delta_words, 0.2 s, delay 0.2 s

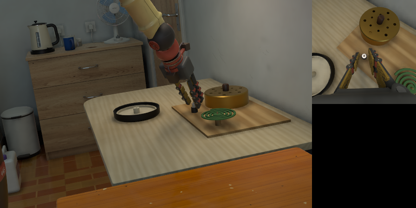R 84 363 1350, 30 84 45, 83 0 -55, 31. Camera 417, -3 26 96, 99 11 0

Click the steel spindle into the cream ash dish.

R left 1 down 2 tipaway 0 close 31
